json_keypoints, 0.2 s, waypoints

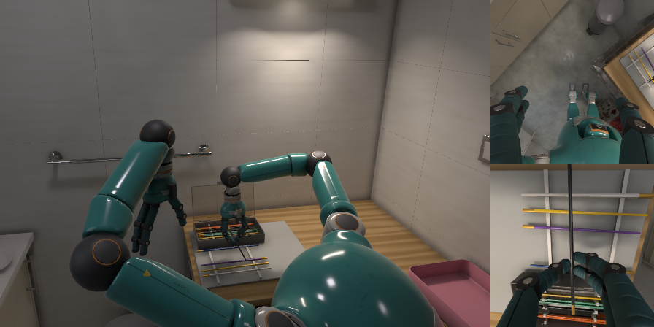R 490 -320 86, -5 -4 -100, 66 75 -6, 2, tips 0 -10 146, 12 9 147, -12 8 147. L 422 123 339, 0 0 -100, 0 -100 0, 126, tips 0 75 145, 12 -74 147, -12 -74 147. Base. Camera -146 742 806, 46 -82 -33, -87 -50 2
{"right": {"points": [496.4, -315.1, 205.6, 483.2, -327.9, 86.5, 497.5, -311.8, 85.1], "thumb": [0.0, -9.9, 145.7], "index": [11.5, 9.1, 146.9], "middle": [-11.5, 8.4, 147.3]}, "left": {"points": [421.6, 122.8, 458.8, 422.0, 50.1, 338.7, 422.2, 196.2, 339.0], "thumb": [0.0, 75.1, 145.4], "index": [11.5, -74.0, 146.5], "middle": [-11.5, -74.1, 146.5]}, "base": [0.0, 0.0, 0.000]}

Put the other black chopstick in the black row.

{"right": {"points": [521.1, -336.2, 205.4, 514.8, -355.7, 86.7, 519.8, -336.4, 85.0], "thumb": [0.0, -3.3, 142.9], "index": [11.5, 4.2, 145.1], "middle": [-11.5, 2.7, 145.2]}, "left": {"points": [421.9, 122.7, 458.7, 422.2, 50.0, 338.5, 422.4, 196.1, 338.9]}, "base": [-0.2, 0.1, 0.000]}
